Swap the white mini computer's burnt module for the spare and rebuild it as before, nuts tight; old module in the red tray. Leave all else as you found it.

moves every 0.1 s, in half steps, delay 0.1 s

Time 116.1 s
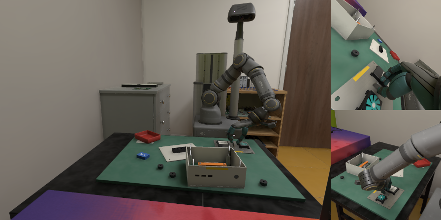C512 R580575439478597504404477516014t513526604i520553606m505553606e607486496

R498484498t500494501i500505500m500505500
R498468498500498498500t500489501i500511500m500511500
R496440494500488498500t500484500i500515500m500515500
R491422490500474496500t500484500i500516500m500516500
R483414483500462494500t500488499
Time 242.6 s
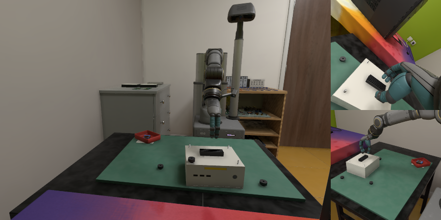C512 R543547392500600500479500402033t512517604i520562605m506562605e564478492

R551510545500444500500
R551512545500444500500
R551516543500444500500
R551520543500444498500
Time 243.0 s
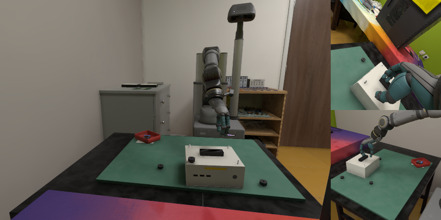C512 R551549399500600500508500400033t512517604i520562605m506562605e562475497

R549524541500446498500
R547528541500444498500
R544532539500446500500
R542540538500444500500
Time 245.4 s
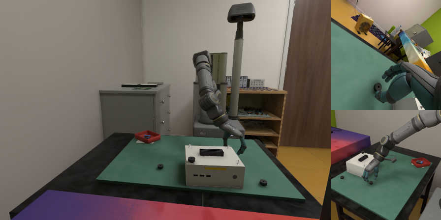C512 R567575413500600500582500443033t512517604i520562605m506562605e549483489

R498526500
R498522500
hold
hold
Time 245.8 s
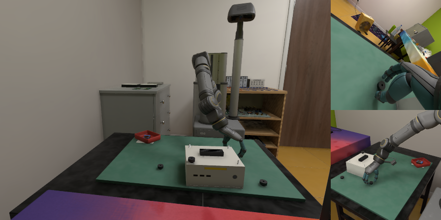C512 R567578413500600500582500443033t512517604i520562605m506562605e548484488

R500502500
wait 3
Rt501502500i500499500m500497500
R500502498t501508500i500493500m500492500
Rt500501500i500499500m500499500
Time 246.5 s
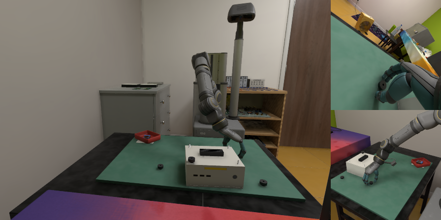C512 R567579413500600500582500443030t513518604i520561605m506560605e548485488

Rt500505499i500498500m500498499
Rt500502500i500497500m500496500
Rt500503500
Rt500502501i500496501
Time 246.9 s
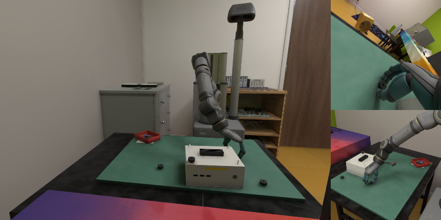C512 R567579413500600500582500443021t513523604i520557605m506556605e548485487

Rt500503500i500496500m500497500
R498496500t500501500i500499500m500499500
R498486500t500503499i500499499m500497499
R498472500t500507498i500497499m499496498
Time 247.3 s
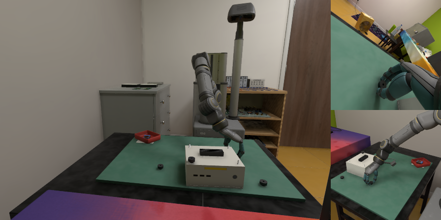C512 R567579413500600500582500443017t513524604i520554605m506553605e548485488

R498442498500498500500t501510497i499496499m499495498
R496416494500496500500
R489392485500494500500t500509498i499496499m500495498
R480382471502492500500i500495499
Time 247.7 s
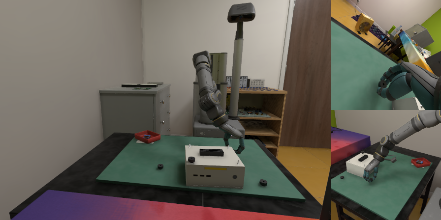C512 R567570412500600500583500444015t513526604i519553605m505552605e551481491

R467390450502492500500
R454410433502492500500
R445448423500492500500
R447484425500492500500
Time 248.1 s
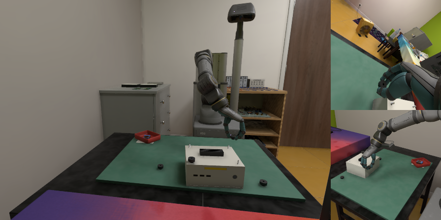C512 R562554405500600500585501448014t513525604i520553605m505552605e550483488

R458514442
R476528463
R489524483
R496514494
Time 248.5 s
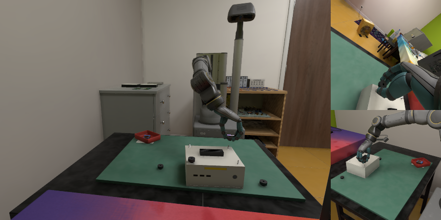C512 R556555396500600501587501450014t513525604i520553605m505552605e547490481

hold
hold
hold
hold
hold
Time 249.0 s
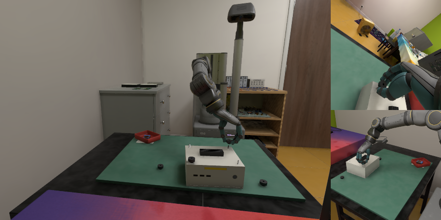C512 R556556396500600500587501450014t513525604i520553605m505552605e547491481

hold
R498502500
R496504500
R496510500498500498500
R496512500
R498512500
R498510500500500500500
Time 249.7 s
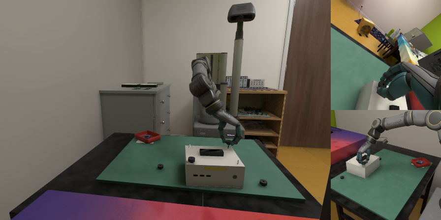C512 R556558396500600500587500450014t513525604i520553605m505552605e546491481

hold
R500504500
hold
hold
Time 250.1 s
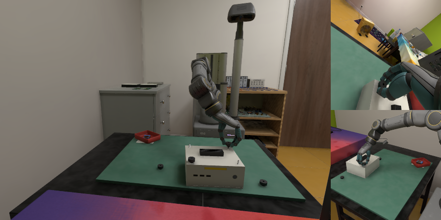C512 R556559396500600500587500450014t513525604i520553605m505552605e546491480

hold
hold
R498502500
R498506500
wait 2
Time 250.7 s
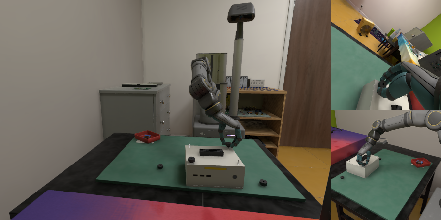C512 R556560396500600500587500450014t513525604i520553605m505552605e546491480

R500502500
hold
hold
hold
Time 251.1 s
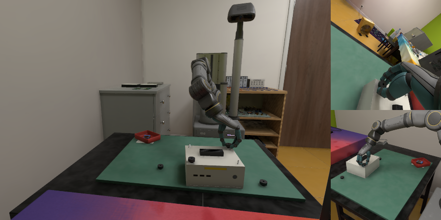C512 R556560396500600500587500450014t513526604i520553605m505552605e546492480

R498498500500516500500t500506498m500497499
R498498500500530500500t500502500i500499500m500499500
R498500500500542500500t500499500i500501500m500501500
R498500500500544500500t500499500i500501500m500501500
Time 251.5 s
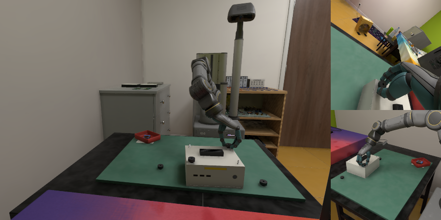C512 R556560396500600500582500443016t513525604i520553606m505553605e547489482

R500500500500534500500t500498500i500502500m500502500
R504498498t500498500i500503500m500502500
R506498494t500494500i500506500m500506500
R508498492i500506500m500506500
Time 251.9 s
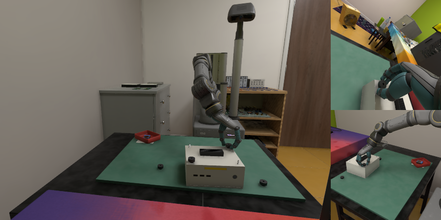C512 R556560396500600500571500430021t513523604i520556606m505556605e549486484

R506498494
Rt500498500
Rm500501500
Rt500499500
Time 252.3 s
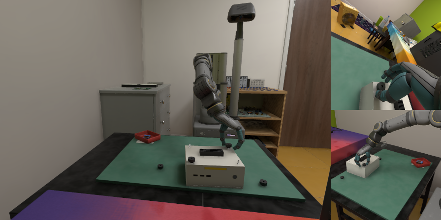C512 R557560395500600500571500429032t512517604i520561606m505561605e549487484

R500498500
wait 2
R516500505
R532500506
R544500495
R543500479
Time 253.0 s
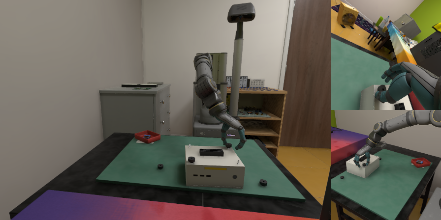C512 R560560395500600500571500429034t512515604i520561606m505561605e551486484

R528500462t501502500
R507500453t500504500
R482500459
R460500470t496502500
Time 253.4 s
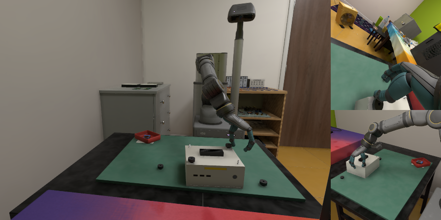C512 R563560390500600500571500429031t516518605i520561606m505561605e551489480

R454500495
R455500517t497499500
R472500538t498497500
R493500547
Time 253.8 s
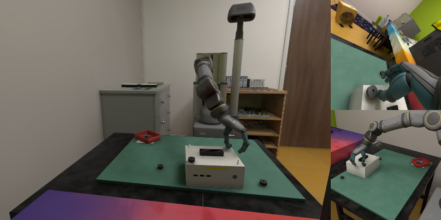C512 R557560390500600500571500429030t511519604i520561606m505561605e549490480

R518500541t500498500
R536500530t502499500
R546500505
R543500483t504501500
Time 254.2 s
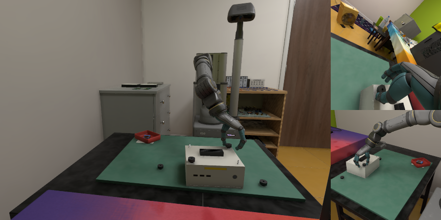C512 R560560395500600500571500429035t511514605i520561606m505561605e550486484

R528498462t503503500
R505500454t501504500
R482500459t499504500
R460500470t497503500
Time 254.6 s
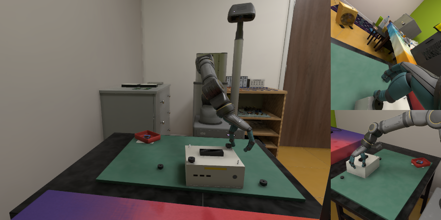C512 R563560390500600500571500429031t516518605i520561606m505561605e551489480

R454500495t496501500
R455500517t496499500
R472500538t497497500
R493500547t499496500
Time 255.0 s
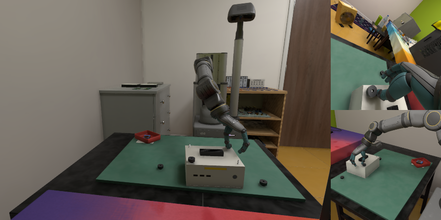C512 R557560390500600500571500429029t511520604i520561606m505561605e549490480

R519500543t500496500
R536500530
R544500505t503499500
R543500483
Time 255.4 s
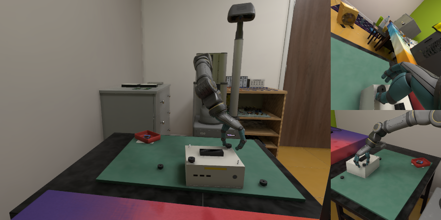C512 R560560395500600500571500429035t511514604i520561606m505561605e550486484

R528500462t503503500
R507500453
R481500457t499504500
R460500470t497503500
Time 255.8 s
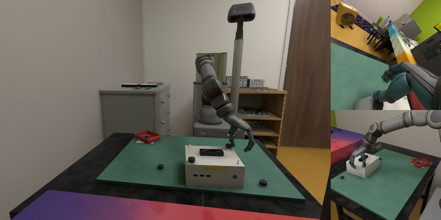C512 R563560390500600500571500429031t516517604i520561606m505561605e551489480

R452500495t496501500
R453500519t496499500
R470500538
R489500547t499496500
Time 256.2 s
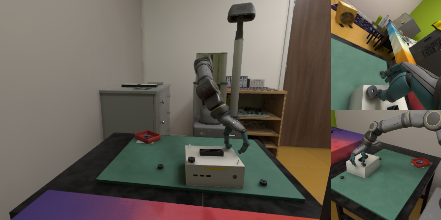C512 R556560390500600500571500429029t511520604i520561606m505561605e549490480

R502500536
Rt501497500
R503500510t502499500
Rt502500500
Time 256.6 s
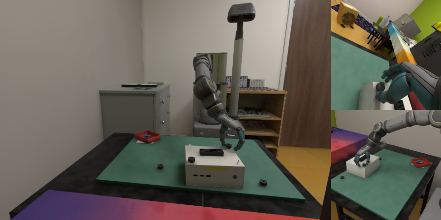C512 R557560395500600500571500429033t511516604i520561606m505561605e549487484

Rt501501500
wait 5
R516498503
R532498506
R544498495
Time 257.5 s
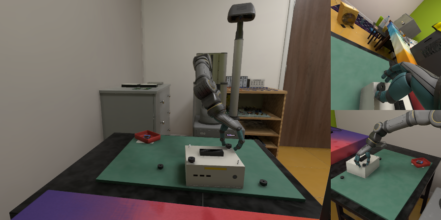C512 R558560395500600500571500429032t512516604i520561606m505561605e549486484

R543500479
R526500462
R507500453t500503500
R482500459
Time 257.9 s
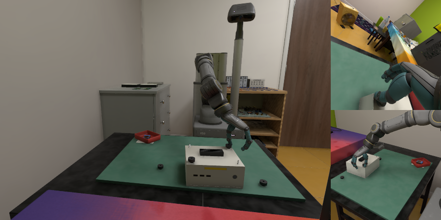C512 R564560392500600500571500429034t515515605i520561606m505561605e551488481

R460500470t497502500
R452500495t496501500
R453502517t496499500
R472500538t498497500
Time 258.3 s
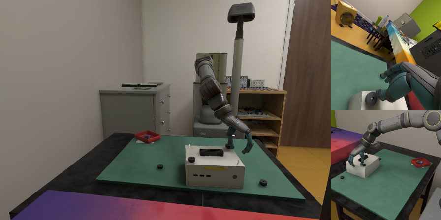C512 R559560388500600500571500429029t512520604i520561606m505561605e549491479

R493500547
R518498541t501498500
R536500530
R546500505t503500501
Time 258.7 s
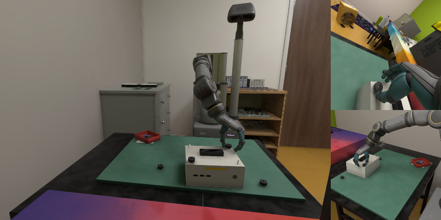C512 R557560394500600500571500429033t510516604i520561606m505561605e549487484

R545500483t503502500
R528500462t503503500
R505500454t501504500
R480500459t500504500
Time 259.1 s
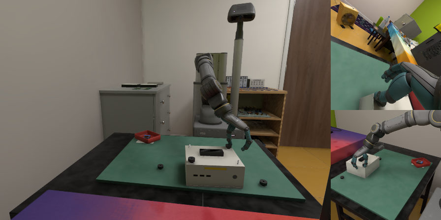C512 R564560392500600500571500429034t515515605i520561606m505561605e551488481

R462500470t497503500
R454500495
R455500517t496498500
R472500538t497497500
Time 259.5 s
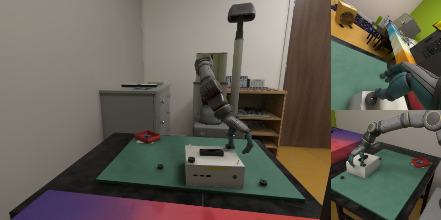C512 R559560388500600500571500429028t514521605i520561606m505561605e549491479

R489500547t498495500
R500500538t499496500
R503500524t502496500
hold
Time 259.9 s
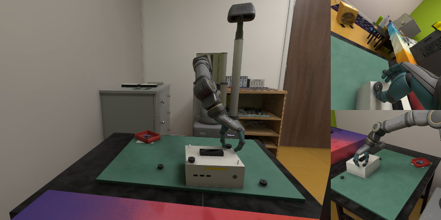C512 R557561394500600500571500429032t510517604i520561606m505561605e549487483

Rt502500500
Rt501501500
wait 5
R494500504500484500500t500506500i500493500m500494500
R492500508500466500500t500511500i500489500m500489500
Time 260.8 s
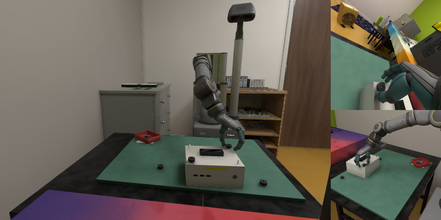C512 R557561395500600500571500429032t512516604i520561606m505561605e548487484

R490500509500434500500t501504499i499497499m500498499
R494500506500412500500t501513497i499495498m500495498
R496500502500424500500t502522491i498491496m499492495
R498500500500450498500t503530487i498485495m499485494
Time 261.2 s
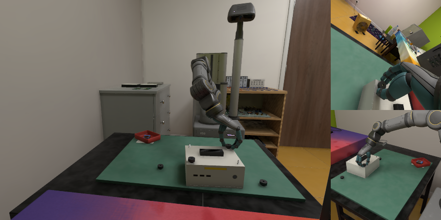C512 R556561396500600500590500456015t513526604i520553604m505554604e545495478

hold
R500498500500498500500i498485495
R500500500500524500500
R500500500500552500500t501521491i498489496m500492496
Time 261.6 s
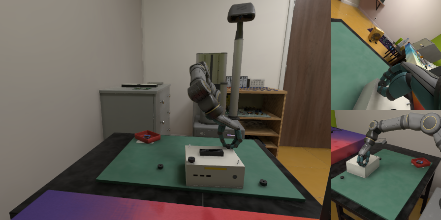C512 R556561396500600500595500469011t514528603i520552605m504551604e544497476

R500500502500580500500t500518493i498491497m500493497
R498500502500598500500
R498500502500612500500t502519493
R498500502500622500500
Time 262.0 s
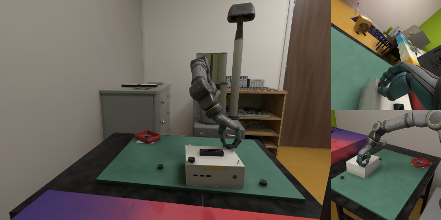C512 R556561396500600500576500435012t512527603i520552605m504552604e548487485

R498502504502628502500
R498502504502632502500
R498502504500626502500t505519492i498490496m501491496
R500500502498618500500t506521491i497487495m500488495
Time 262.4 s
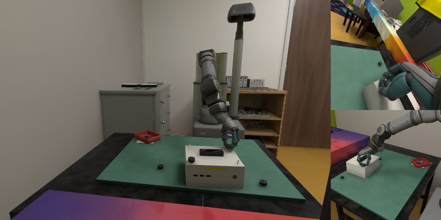C512 R556561397499600501519502402011t510529603i521552605m504553604e562478491

R500502502498612500500t507524489i497485494m500486494
R500502500498614500500t507525488m500485493
R498500498500620502500m500485493
R498498498500630504500t509524488i496485494
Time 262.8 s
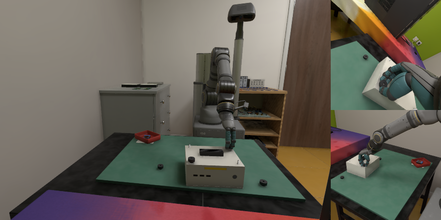C512 R556561397502600500460501408010t509530602i522551604m506554604e579478489

R496498496500636506500
R496496498500638506500
R496498498500636506500t513525488
R496498500502630504500
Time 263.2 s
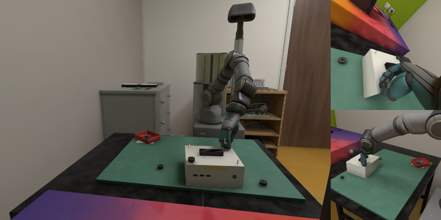C512 R556561396501600500411501455009t505529602i521548604m506554604e594488481

R498498500502624502500t517526487i497490495m498484492
R498498500502612502500t519526487i497491496
R498498502502600502500
R500498502502574500500t521527487m500483492
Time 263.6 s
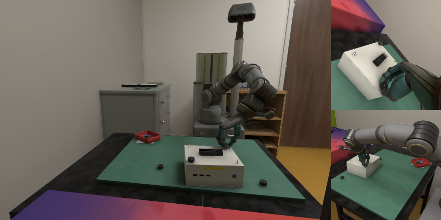C512 R556561395500600500402500517008t503530602i521547603m504555605e595503469

R498498504t522527487i497491496
hold
Rt498519490i498492497m500484493
R502500500500502500500t492486506i501504502m501505504
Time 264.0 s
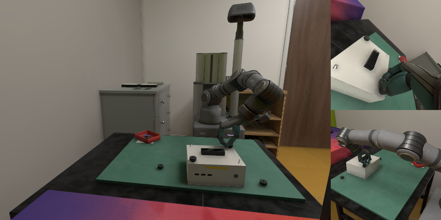C512 R555561396500600500409500542000t523543598i519546603m505544601e591508465

Rt492485506m500508505
Rt493487505i501502501m500509505
R504500500t493487505m500503502
Rt493483504i500502500m500502500
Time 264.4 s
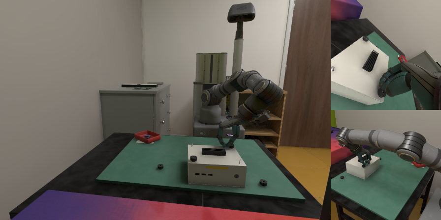C512 R555560396499600500410499543000t517538601i520550605m506552606e591508465

R506502500500488500500t492475503i500507500m500506499
R506502500500474500500t492469502i500511500m500510499
R504500500500472498500t493469501
Rt495473499
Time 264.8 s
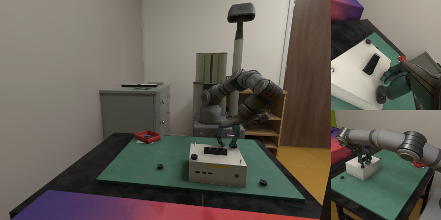C512 R555560396499600500407499538023t512523604i520558605m506559605e593506466

Rt496479499
R504502500500494500500
Rt498491499
Rt499494500
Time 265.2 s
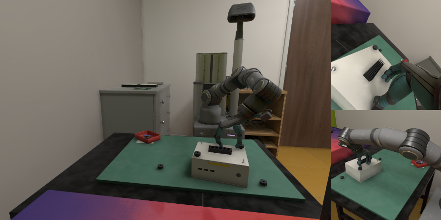C512 R555560396500600500405500532042t510507604i520561605m506562605e594504467

Rt499496500
R504500500t500498500
Rt500499500
Rt501500500
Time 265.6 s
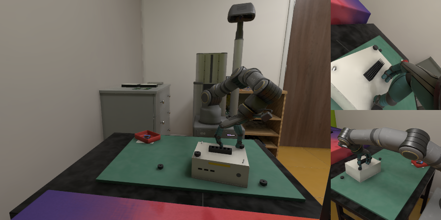C512 R555560396499600500405500531040t511509604i520561605m506562605e594504467

Rt501501500
Rt501502500
Rt501503500
Rt501505500
Rt501505500
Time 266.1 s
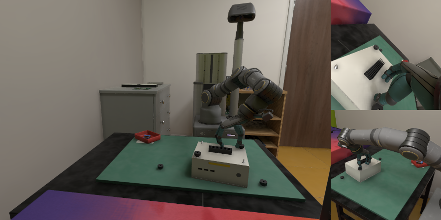C512 R556560396500600500405500531036t512513604i520561605m506562605e594504467

R496498502
R490494503
R486488505500498500500
R486478503500490500500t500501500
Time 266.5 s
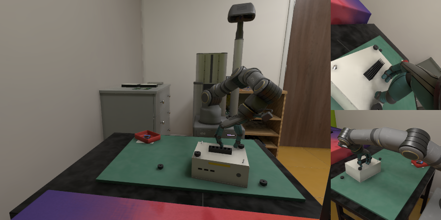C512 R555560396500600500405500531033t512516604i520561605m506562605e594504468

R490470503500480500500
R496470502500466500500
R502476502500458500500
R510484501500452500500
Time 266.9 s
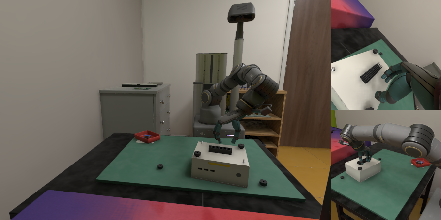C512 R554556396500600500401500517032t513517604i520561605m506562605e594499471

R514488499500450500500e516462541
R518494499500448500500
R520496499500448500500
R520498499500448500500
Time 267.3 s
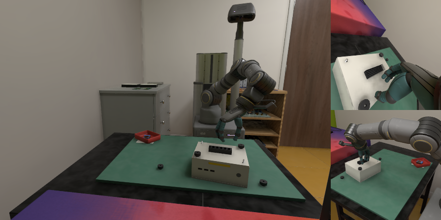C512 R557555396500600500400500490032t513517604i520561605m506562605e597493478

R520500499500448500500
R520500499500448500500
R520500499500448500500
R520500499500448500500
